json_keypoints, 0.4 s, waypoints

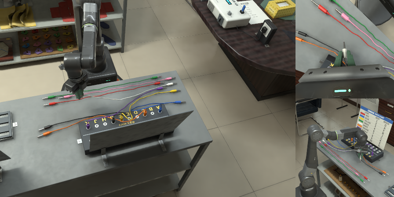R 511 -171 116, 6 5 -100, -64 77 0, 14. Base. Camera 1375 -250 1232, -54 29 -79, 33 94 12
{"arm": {"points": [503.6, -177.1, 235.5, 521.9, -184.0, 115.9, 500.2, -158.2, 115.9]}, "base": [0.0, 0.0, 0.000]}

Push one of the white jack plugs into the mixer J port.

{"arm": {"points": [507.0, -157.2, 234.4, 553.3, -149.1, 123.6, 545.8, -130.6, 123.6]}, "base": [-0.1, 0.0, 0.000]}
